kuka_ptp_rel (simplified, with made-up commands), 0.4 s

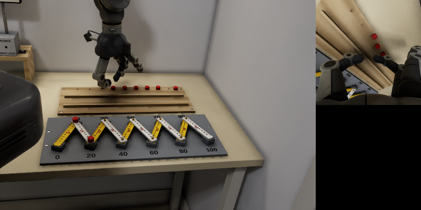R joints -26 52 -19 94 14 41 -15, 643 116 45, 4 0 -100, 100 -4 4, 24, tips 0 -24 158, 30 119 162, 0 23 160, -30 125 157. Torso joints 784. Camera -144 -406 520, 79 35 -50, 45 -89 10

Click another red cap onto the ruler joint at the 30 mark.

PTP_REL {A1 0.19, A2 5.22, A3 -0.16, A4 -7.63, A5 -0.18, A6 2.85, A7 2.55}
